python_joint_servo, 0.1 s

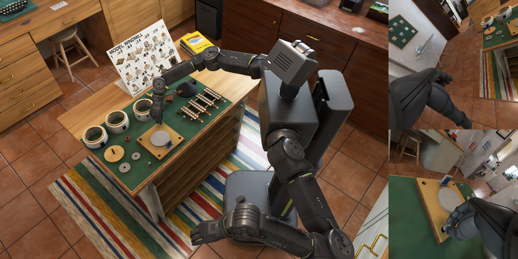R joints 76 37 -97 58 127 -56 -76, 589 -190 62, 1 0 -100, 18 98 0, 5, tips 13 29 104, 20 46 105, 5 47 105, -8 35 49, -19 34 44. L joints -64 63 92 128 89 -81 11, 318 469 304, 0 0 -100, -100 0 0, 81, tips 13 10 103, 18 -89 104, 3 -90 105, -11 -90 102, -24 -88 86. Torso joints 685. Base. Camera 320 749 1226, 6 -60 -80, -100 -5 -3
right.servo_j([1.322, 0.648, -1.688, 1.018, 2.212, -0.971, -1.320])
right.gripper.move(0.005)
right.move_thumb(0.013, 0.029, 0.104)
right.move_index(0.020, 0.046, 0.105)
right.move_middle(0.005, 0.047, 0.105)
right.move_ring(-0.008, 0.035, 0.049)
right.move_little(-0.019, 0.034, 0.044)
left.servo_j([-1.125, 1.104, 1.609, 2.226, 1.548, -1.411, 0.188])
left.gripper.move(0.081)
left.move_thumb(0.013, 0.010, 0.103)
left.move_index(0.018, -0.089, 0.104)
left.move_middle(0.003, -0.090, 0.105)
left.move_ring(-0.011, -0.090, 0.102)
left.move_little(-0.024, -0.088, 0.086)
torso.move(0.685)
base.move(0.000, 0.000, 0.000)

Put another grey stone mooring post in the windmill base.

right.servo_j([1.305, 0.653, -1.679, 1.020, 2.211, -0.951, -1.340])
right.gripper.move(0.000)
right.move_thumb(0.013, 0.036, 0.102)
right.move_index(0.019, 0.044, 0.104)
right.move_middle(0.005, 0.044, 0.103)
right.move_little(-0.018, 0.035, 0.045)
